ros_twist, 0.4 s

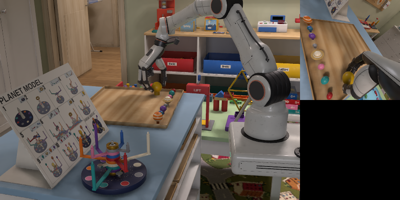R 524 -414 51, -21 -11 -97, 84 48 -24, 46, tips 22 31 177, 34 97 178, 9 99 178, -14 57 91, -30 56 82. Base. Camera 268 1311 590, 16 -93 -33, -99 -16 -2

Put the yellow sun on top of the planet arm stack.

twist: {linear: {x: 0.001, y: 0.036, z: 0.042}, angular: {x: 0.00, y: 0.00, z: 0.11}}
gripper: {position: 0.030}
thumb: {thumb_x: 0.000, thumb_y: 0.005, thumb_z: -0.001}
index: {index_x: -0.001, index_y: -0.003, index_z: -0.001}
middle: {middle_x: 0.000, middle_y: -0.007, middle_z: -0.002}
ring: {ring_x: -0.002, ring_y: 0.001, ring_z: -0.012}
little: {little_x: 0.001, little_y: 0.003, little_z: -0.008}
cmd_vel: {linear: {x: 0.000, y: 0.000}, angular: {z: 0.000}}
